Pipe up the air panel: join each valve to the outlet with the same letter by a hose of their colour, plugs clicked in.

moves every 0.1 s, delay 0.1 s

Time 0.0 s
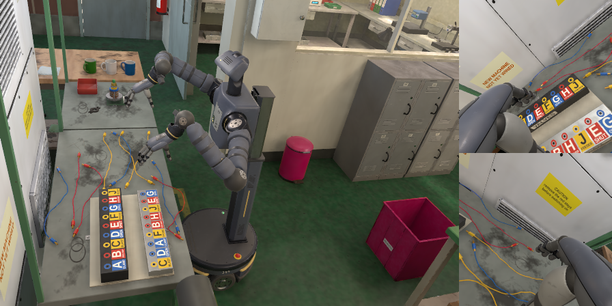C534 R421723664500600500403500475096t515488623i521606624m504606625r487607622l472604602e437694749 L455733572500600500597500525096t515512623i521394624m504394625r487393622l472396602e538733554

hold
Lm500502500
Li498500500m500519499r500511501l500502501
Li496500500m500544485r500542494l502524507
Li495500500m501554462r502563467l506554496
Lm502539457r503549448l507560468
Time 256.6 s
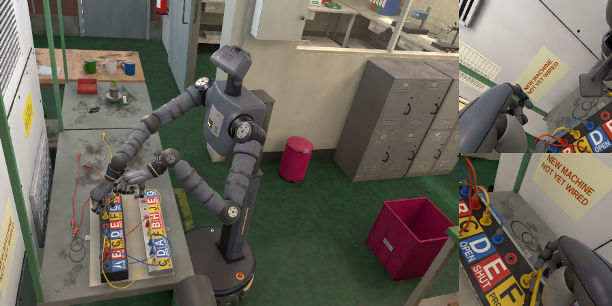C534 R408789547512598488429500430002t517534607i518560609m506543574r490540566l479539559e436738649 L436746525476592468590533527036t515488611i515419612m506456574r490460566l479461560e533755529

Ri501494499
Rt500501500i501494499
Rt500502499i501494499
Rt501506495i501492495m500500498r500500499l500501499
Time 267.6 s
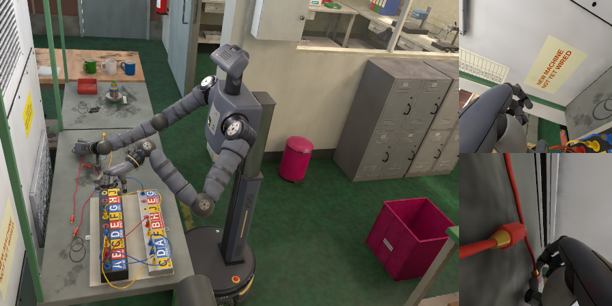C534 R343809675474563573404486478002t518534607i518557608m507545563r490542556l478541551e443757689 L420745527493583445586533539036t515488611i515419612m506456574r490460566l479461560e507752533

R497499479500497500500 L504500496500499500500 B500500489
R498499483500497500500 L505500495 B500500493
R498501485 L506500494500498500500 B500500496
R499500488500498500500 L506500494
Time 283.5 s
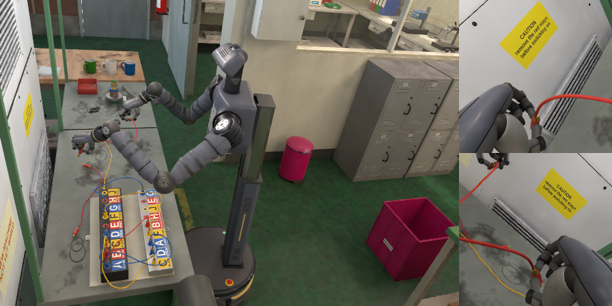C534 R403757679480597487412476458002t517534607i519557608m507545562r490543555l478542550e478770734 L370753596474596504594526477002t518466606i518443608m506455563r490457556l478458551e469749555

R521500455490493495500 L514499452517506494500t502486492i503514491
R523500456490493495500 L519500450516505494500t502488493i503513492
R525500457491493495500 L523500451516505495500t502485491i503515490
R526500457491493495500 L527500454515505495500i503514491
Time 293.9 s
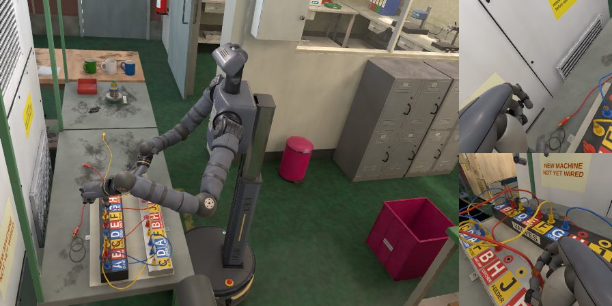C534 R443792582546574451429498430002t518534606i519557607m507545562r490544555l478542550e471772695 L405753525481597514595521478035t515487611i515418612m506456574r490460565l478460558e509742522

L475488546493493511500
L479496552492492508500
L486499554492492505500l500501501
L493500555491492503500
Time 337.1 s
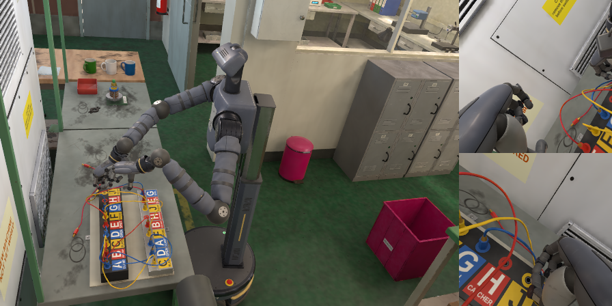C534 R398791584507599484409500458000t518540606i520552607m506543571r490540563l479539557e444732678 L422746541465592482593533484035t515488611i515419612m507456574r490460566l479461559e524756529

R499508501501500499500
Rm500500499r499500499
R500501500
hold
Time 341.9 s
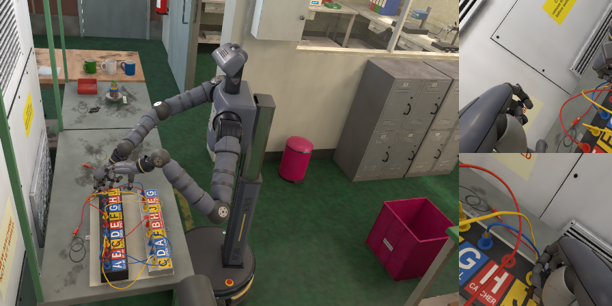C534 R398794583507599485409500458000t517540606i519551608m507544569r490541561l479540555e445733676 L422746541465592482593533484035t515488611i515419612m507456574r490460566l479461559e524757529

hold
Rt500500499i500501499
Rt500492501i499510500m500500502r500500502l500500501
Rt500486500i498519501m500500505r500498503l500500502
Rt499485500i497520501m500500505r500498503
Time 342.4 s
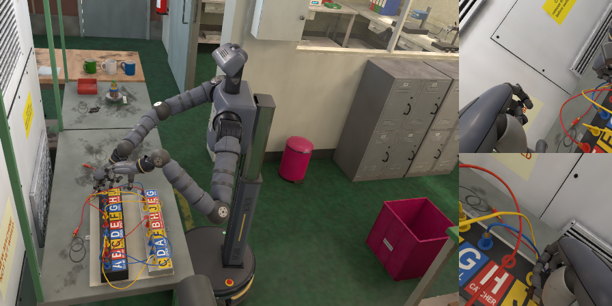C534 R398794583507599485409500458000t517535606i519558608m507543570r490541562l478540556e445733676 L422746541465592482593533484035t515488611i515419612m507456574r490460566l479461559e524757529

Rt499487501r500500502l500500502
Rt499493500i499505499r500500502
Rt500497500
Ri500499499r500500501l500499501
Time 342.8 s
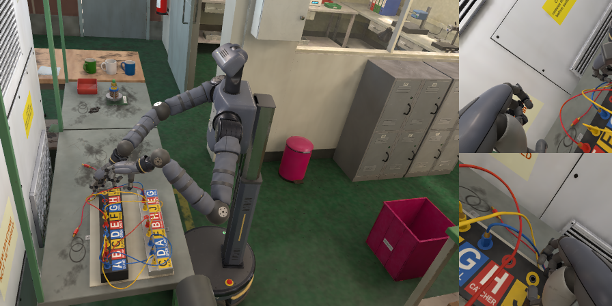C534 R398794583507599485409500458023t516521607i516574608m507543574r490540565l478540558e445733676 L422746541465592482593533484035t515488611i515419612m507456574r490460566l479461559e524757529

R500494502i500499500
R499485505
R497479506l501500501
R497478507
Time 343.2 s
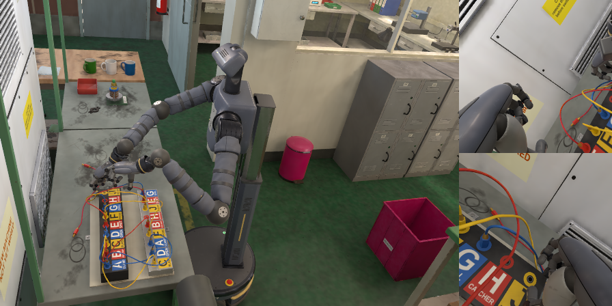C534 R398791584507599485409500458023t516520606i516573608m507543574r490540566l478539559e444732678 L422746541465592482593533484035t515488611i515419612m507456574r490460566l479461559e524757529

R497477507
R498477507e493487509
R498477506e494486509
R498477507
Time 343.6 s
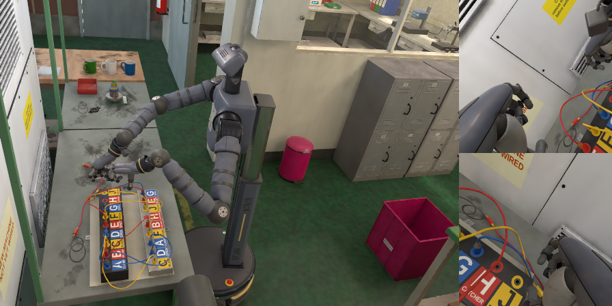C534 R396781587507599485409500458023t516520606i516573608m507543574r490540566l479539560e441728682 L422746541465592482593533484035t515488611i515419612m507456574r490460566l479461559e524757529

R498483505
R499492503
hold
hold
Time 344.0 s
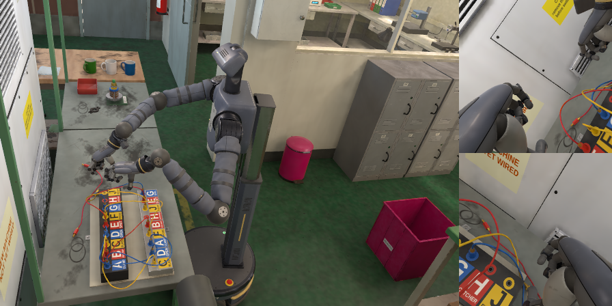C534 R395774589507599485409500458023t516520606i516573608m507543574r490540566l479539560e439724684 L422746541465592482593533484035t515488611i515419612m507456574r490460566l479461559e524756529

hold
hold
R500500501500501500500 B500500501
R499500502 L501500499 B500500502
R499500502 L502500498 B500500504
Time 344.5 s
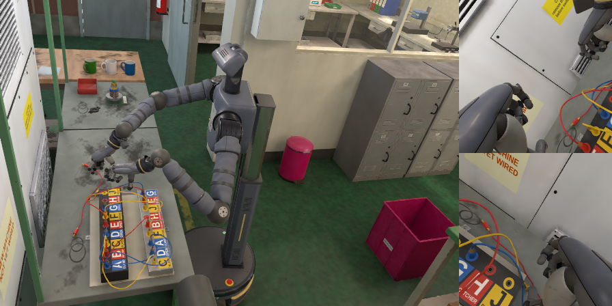C534 R395774589507599485409500459023t516520606i516573608m507543574r490540566l479539560e439724684 L423746541465592482593533484035t515488611i515419612m507456574r490460566l479461559e524756529

R500500502 L503500497 B500500506
R500500503 L503499497500499500500 B500500507
R499500505500501500500 L503499497 B500500508
R497500507 L502500498 B500500509
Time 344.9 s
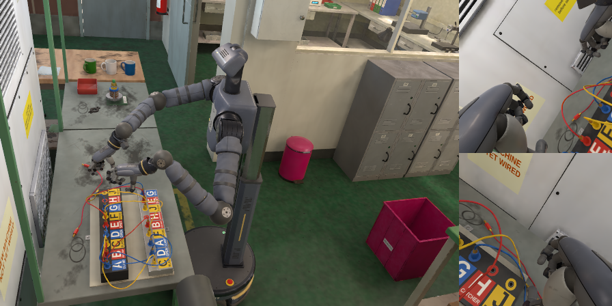C534 R396774588507599485410500457023t516520606i516573608m507543574r490540566l479539560e438724684 L426746537465592481594533487035t515488611i515419612m507456574r490460566l479461559e527757529

R497500509500502500500 L502500498500499500500 B500500511
R497500510500502500500 L502500498 B500500512
R497500510500502500500 L502500498 B500500513
R496500511500502500500 L502500499 B500500514
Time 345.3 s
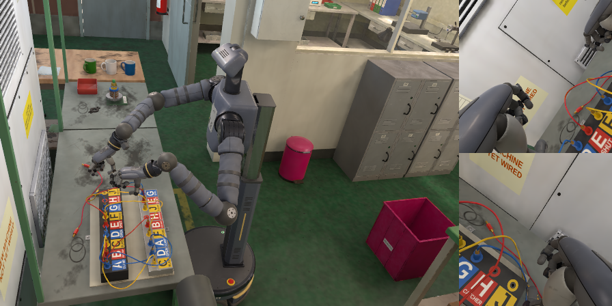C534 R396774587507599485410500457023t516520606i516573608m507543574r490540566l479539560e437725683 L430746533466592480594533491035t515488611i515419612m507456574r490460566l479461559e531757529

R495500513500503500500 L502500499 B500500515
R495499514500503500500 L502500499500499500500 B500500516
R494499516500503500500 L502499498 B500500516
R494500516500503500500e497497513 L502499498 B500500517
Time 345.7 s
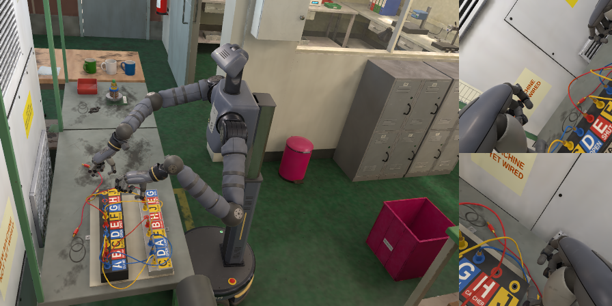C534 R397774586507599485410500456023t516520606i516573608m507543574r490540566l479539560e434725683 L437746527467592478594533496035t515488611i515419612m507456574r490460566l479461559e538757529

R494500517500503500500 L502500499 B500500519
R494500517500503500500 L502500499 B500500520
R493500518500504500500 L502500498500499499500 B500500520
R492500520500504500500 L502500499 B500500521
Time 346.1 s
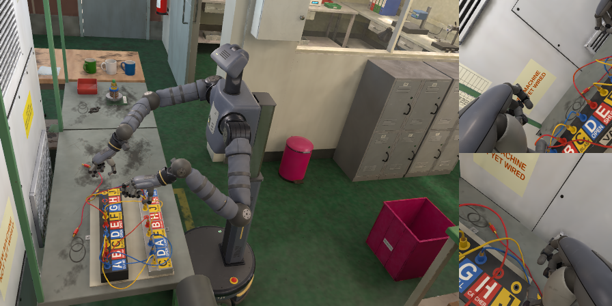C534 R397774585507599485410499456023t516520606i516573608m507543574r490540566l479539560e430725683 L446746520469592476595532503035t515488611i515419612m507456574r490460566l479461559e547757529

R492500521500504499500 L502500499 B500500522
R492500522500504499500 B500500523
R492500522500504500500 L501500499 B500500523
R492500522500504500500 B500500523
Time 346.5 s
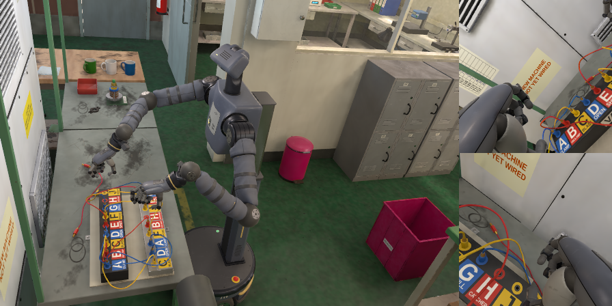C534 R397774584508598484411500455023t516520606i516573608m507543574r490540566l479539560e427725683 L455746514471592474594532509035t515488611i515419612m507456574r490460566l479461559e554757530

R492500523500505500500e497497519 L501500500 B500500523
R491500524500505500500 L501500500 B500500524
R491500524500504500500 L501499500 B500500524
R491500524500505500500 L501499499 B500500525
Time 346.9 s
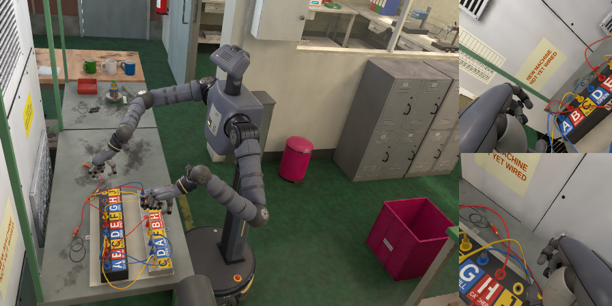C534 R398774584508598484411500455023t516520606i516573608m507543574r490540566l479539560e423725684 L465746508473592472593532516035t515488611i515419612m507456574r490460566l479461559e563757531

R491500525500505500500 B500500525
R491500525500505500500 L501500500 B500500525
R490500525501505500500 B500500524
R490499525501505500500e499497521 B500500524
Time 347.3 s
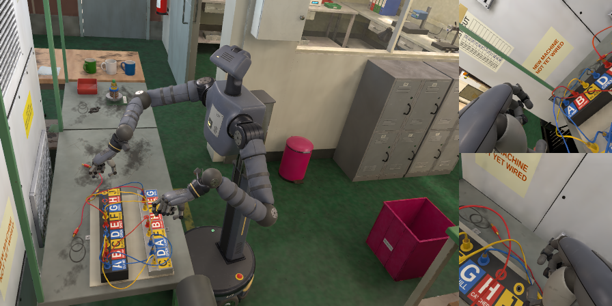C534 R398774583507598484411500455023t516520606i516573608m507543574r490540566l479539560e419726684 L477746503475592470592532523035t515488611i515419612m507456574r490460566l479461559e572757533

R491499525500505500500e499496521 Le497503502 B500500524
R491500524500504500500e499497521 L499500500 B500500524
R490501524500504500500 B500500524
R491500524500505500500 B500500523
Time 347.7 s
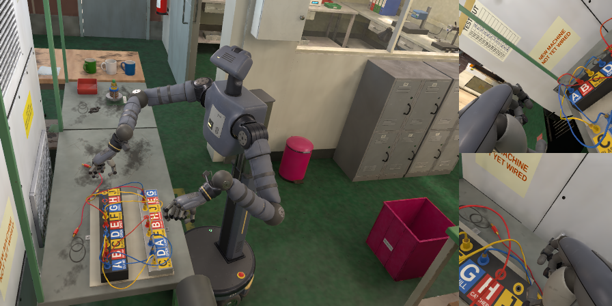C534 R398774583507598484411499455023t516520606i516573608m507543574r490540566l479539560e415725684 L489746498478592468590532530035t515488611i515419612m507456574r490460566l479461559e582758537

R491500524500505500500 L500500501 B500500523
R491500524500505500500 L499500501 B500500522
R492500523500504499500 B500500522
R491500523500504499500 L498499501 B500500521
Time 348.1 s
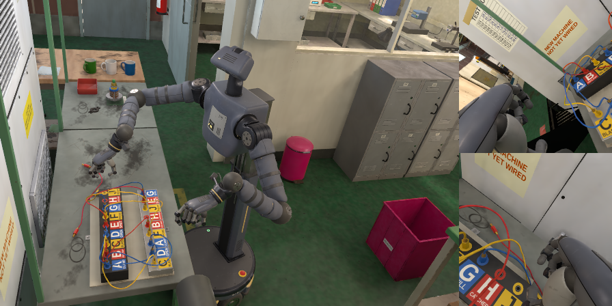C534 R398774584507598484411499455023t516520606i516573608m507543574r490540566l479539560e413725684 L498746496480592467588532536035t515488611i515419612m507456574r490460566l479461559e587758540

R492500522500504500500 B500500520
R492500521501504500500e500495517 L499500501 B500500519
R492500521501504500500e500495516 L498500501 B500500519
R492500520500504500500e501498517 B500500518
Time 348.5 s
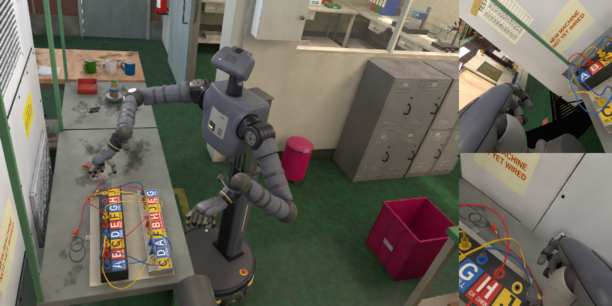C534 R397774584508599485411500455023t516520606i516573608m507543574r490540566l479539560e411724684 L507746494482592465585532541035t515488611i515419612m507456574r490460566l479461559e594757543

R493500519500504500500e501498516 L498500500 B500500517
R493500518500504500500 L498500500499501500500 B500500516
R494500517500503500500 L498500501 B500500515
R494500516500503500500 L498500501 B500500513
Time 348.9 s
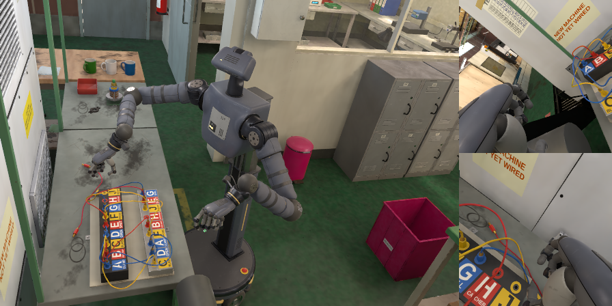C534 R397774585507598484410500456023t516520606i516573608m507543574r490540566l479539560e409723685 L514746492484592464584532544035t515488611i515419612m507456574r490460566l479461559e599757545

R494500515500503500500 L497499501 B500500512
R495500514500503500500 L497499500500501500500 B500500512
R495500513500503500500 L497500500 B500500511
R496499512 L498501501 B500500509
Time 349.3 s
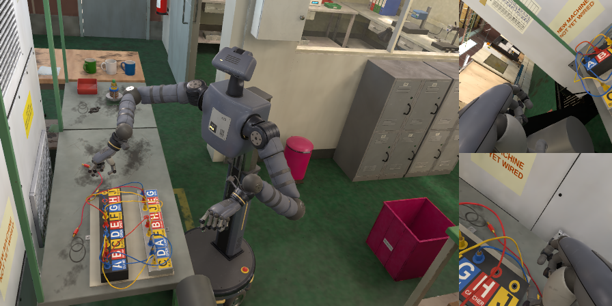C534 R397774586507598484410500457023t516520606i516573608m507543574r490540566l479539560e408722685 L519746491485592463582532547035t515488611i515419612m507456574r490460566l479461559e603757547

R496499510500502500500 L497500501 B500500507
R496500510500502500500 L496500501 B500500506
R497501508 L497500500500501500500 B500500505
R498500506500501500500 L497500501 B500500504
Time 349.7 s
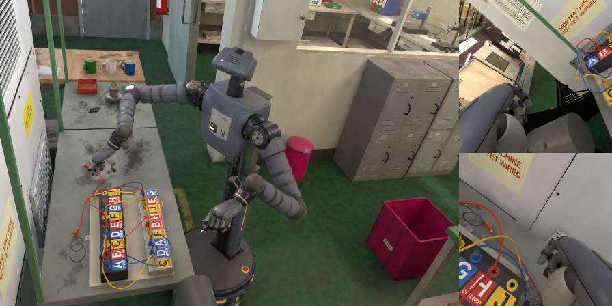C534 R396774587507598484410500457023t516520606i516573608m507543574r490540566l479539560e407722687 L521746491485592463581532548035t515488611i515419612m507456574r490460566l479461559e604757548

R498500505 L497499501 B500500503
R499500505500501500500 L497499501
R499500504 L497500501500501500500
R499500503500501500500 L497500501
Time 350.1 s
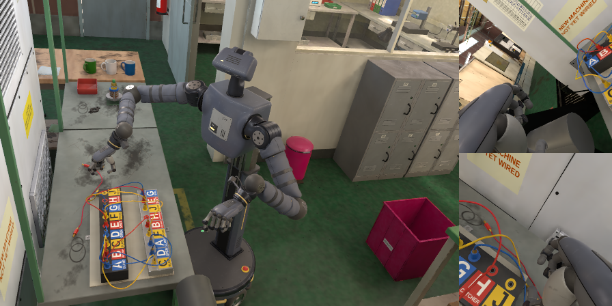C534 R396774588507598484409500458023t516520606i516573608m507543574r490540566l479539560e407722688 L521746491485592463581532548035t515488611i515419612m507456574r490460566l479461559e605757548

R499500502 L498500500
hold
hold
R496511504503504504500t500502500i500498500
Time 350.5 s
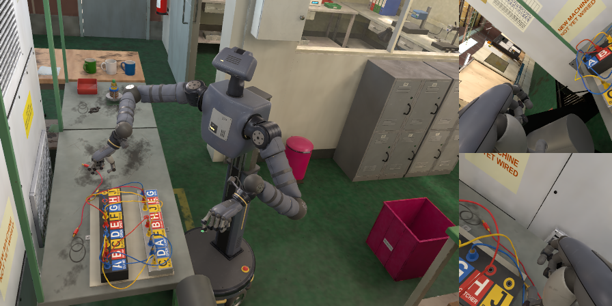C534 R395774589507598484409500458023t516520606i516573608m507543574r490540566l479539560e407722688 L520746491485592463582532548035t515488611i515419612m507456574r490460566l479461559e604757548

R492524508507508507500t501505500i501495500
R490531510510511506500
R489531510511513504500i500496500
R490529509511514499500t500502500i500498500
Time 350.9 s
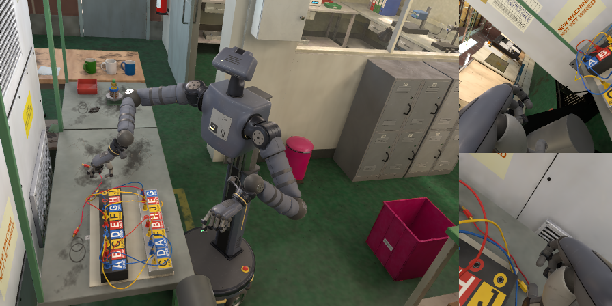C534 R391784593497600495405496470016t517525607i517569608m507543574r490540566l479539560e407725684 L520746491485592463582532547035t515488611i515419612m507456574r490460566l479461559e604757548

R491527509511513494500t500501500i500499500
R491525508511511490500t500501499i501496499m500500499r500501499l500500499
R492523507510508488500t500501500i500499500m499500500r500501500l500499500e501504482
R493519506508505488500i500501500e500500486
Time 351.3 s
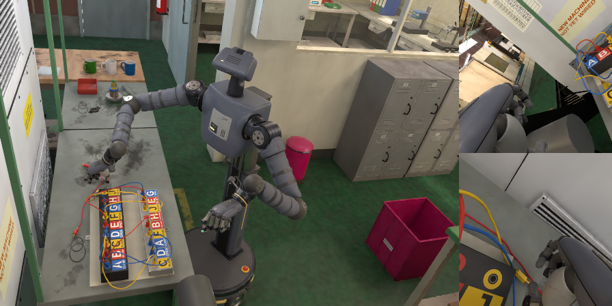C534 R387796597508599512401509488013t517527606i518565607m507543573r490540565l479539559e409730675 L520746491485592463582532547035t515488611i515419612m507456574r490460566l479461559e604757548

R494514505506502490500m500500501r500500501
R497507503503501495500
hold
R501500500500500500500
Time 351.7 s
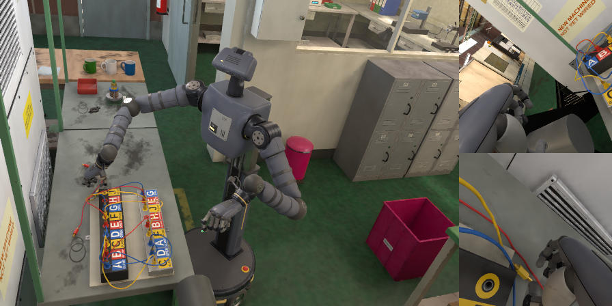C534 R386801599519596519402521493013t517527607i517567608m506543574r490540566l479539560e409730671 L520746491485592463582532548035t515488611i515419612m507456574r490460566l479461559e604757547

hold
R500501500
R501508500500504500500t500503499i500497499m500500499r500500499l500501499
R503515499500507500500t500502500i500498500m499500500r500500499l500501500
R502516499500505500500t500504499i500497499m500500499l500500499
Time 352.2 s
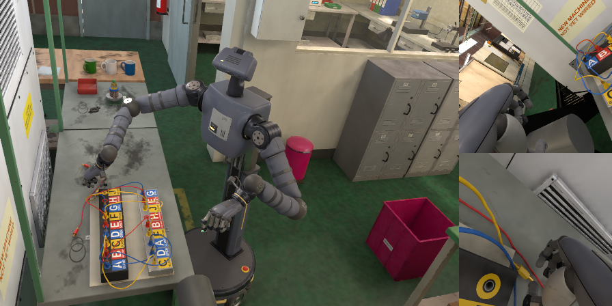C534 R386803599520596518402521495012t517528606i517567607m506543574r490540566l479539559e409731670 L520746491485592463582532547035t515488611i515419612m507456574r490460566l479461559e604757547

R501513500t501507497i501494497m500500497r500500497l500500497
R500511501t500500499i500499500m500500501r500500501l501500500
R500509500t500497501i500502501
R500507500l500500502
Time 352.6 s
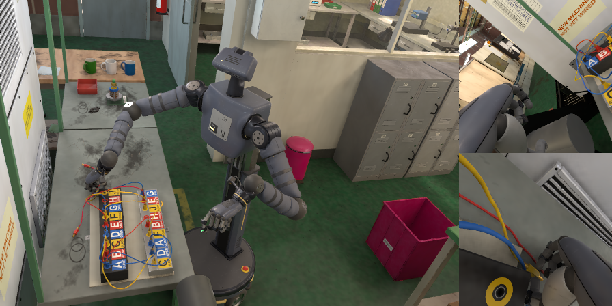C534 R387809599521596517402521500004t518533604i518562606m506543572r490540564l479539558e411734668 L520746491485592463582532547035t515488611i515419612m507456574r490460566l479461559e604757547

R500505500i500501501
hold
hold
Ri499501501
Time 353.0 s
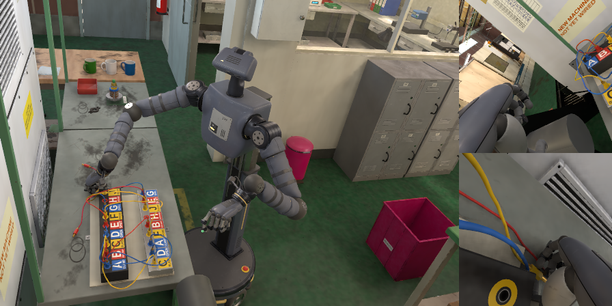C534 R387811599521596517402521500009t517529606i518564607m506543574r490540566l478539560e411735668 L520746491485592463582532547035t515488611i515419612m507456574r490460566l479461559e604757547

hold
R500502500500500501500t500504500i500497501
R500503501501500505500i500496501
R500504501501500509500t500504500i500495500
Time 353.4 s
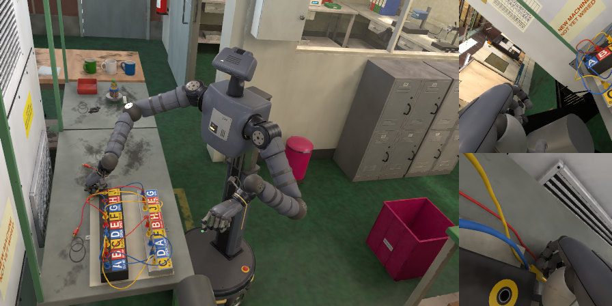C534 R386811599519597517402519500007t517531606i518563608m506543574r490540566l478539560e411735668 L520746491485592463582532547035t515488611i515419612m507456574r490460566l479461559e604757547

R501504500501500512500i501495500
R502504500500500512500t500502500i501495500
R502502500500500511500t500498500i500499500
R502501500501500509500t501508496i502491495m500500498r500500498l501500499
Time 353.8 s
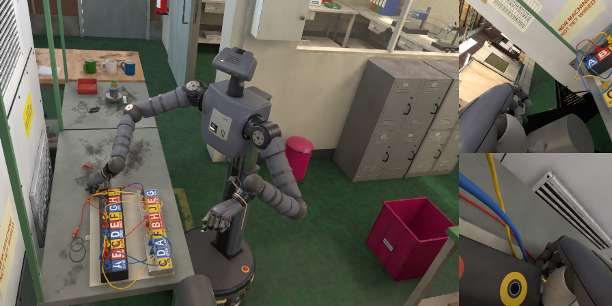C534 R386811599502599517400502500002t517534606i518560608m506543574r490540566l478539560e412737668 L520746491485592463582532547035t515488611i515419612m507456574r490460566l479461559e604757547

R501500500501500506500t502517491i503482489m500500497r500500497l501500497
R500497500t503523486i504478485m500500497r500500497
Ri504478485m500500497r500500497l501500497
Rt504523485i504478484m500500497r500500497
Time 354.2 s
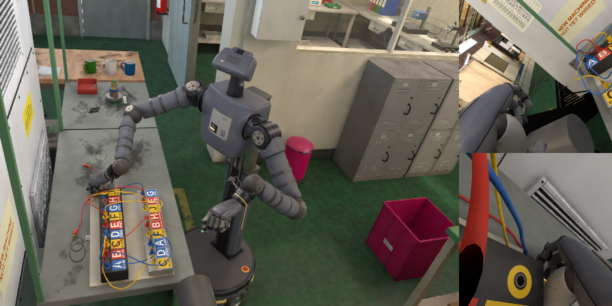C534 R386811599495598517400495500000t517535606i519558608m506543571r490540563l479539557e412738667 L520746491485592463582532548035t515488611i515419612m507456574r490460566l479461559e604757547

Rm500500497r500500497l500500498
Rt504524484i505477483m500500497r500500497l500500498
hold
R496497504501500499500m500500497r500501497l500501498
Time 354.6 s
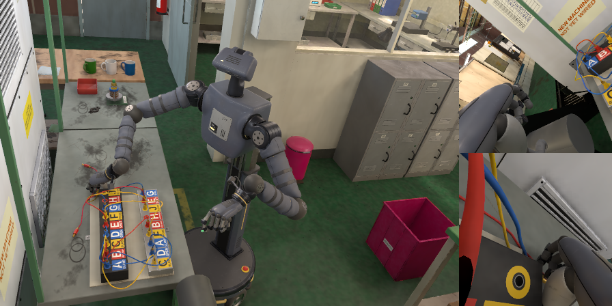C534 R386811599495598517400495500000t517536606i518558608m506543567r491540560l479539554e412737667 L520746491485592463582532547035t515488611i515419612m507456574r490460566l479461559e604757547

R488490511503500498500e495489506
R478489518505499497500m500500497l500501498
R468496521505498497500m500501498r499501499
R467504520504498497500
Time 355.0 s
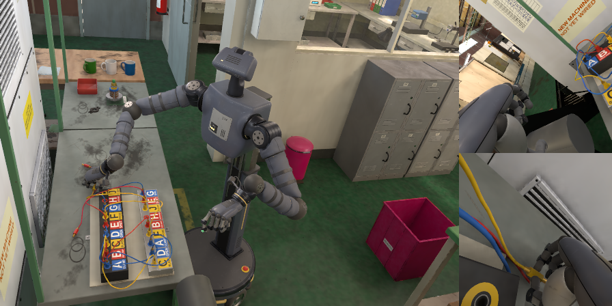C534 R376808605498597524400498498000t517536606i518558608m506544564r490541557l479541552e410733671 L520746491485592463582532547035t515488611i515419612m507456574r490460566l479461559e604757548

R474510514502499498500
R484511507m500501499r500501499l500501499
R494506502
hold
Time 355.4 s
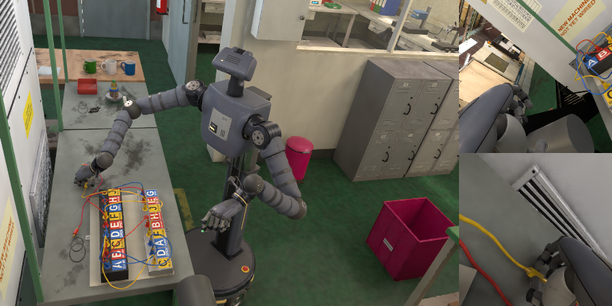C534 R369811609499597525400500497001t517536606i518558608m506545563r490542556l478541551e410734671 L520746491485592463582532547035t515488611i515419612m507456574r490460566l479461559e604757548

R500502501501500500500
hold
hold
hold
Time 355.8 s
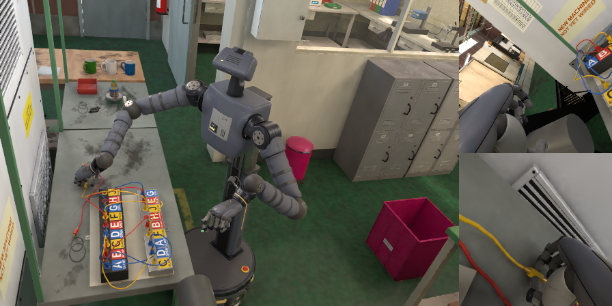C534 R369811609499597526400500497001t517536606i518558608m506545562r490542556l478542551e410734671 L520746491485592463582532547035t515488611i515419612m507456574r490460566l479461559e604757548

hold
hold
R499500500
hold
R500501500
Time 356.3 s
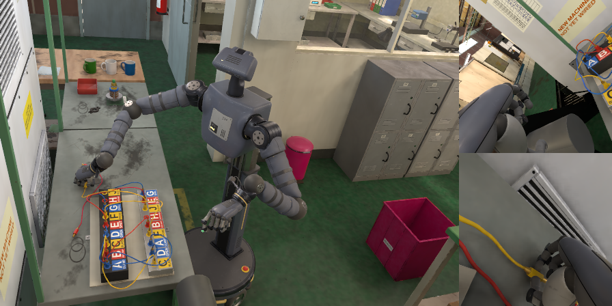C534 R368811609499597526400500497001t517536606i518558609m506545562r490542556l478542551e410734671 L520746491485592463582532548035t515488611i515419612m507456574r490460566l479461559e604757548

hold
R500500500
hold
hold
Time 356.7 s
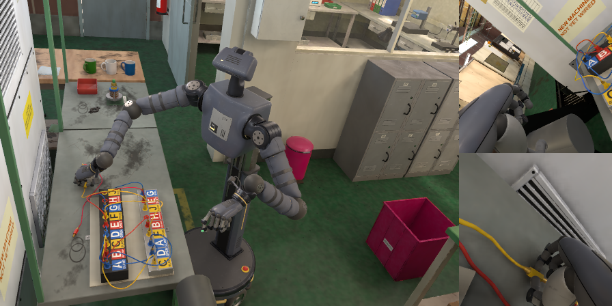C534 R368811609499597526400500497001t517536606i518558609m506545562r490542556l478542551e410734671 L520746491485592463582532547035t515488611i515419612m507456574r490460566l479461559e604757548

hold
hold
Rt502514492i503485491
Rt500501499i500498499
Rt500499500i500501500
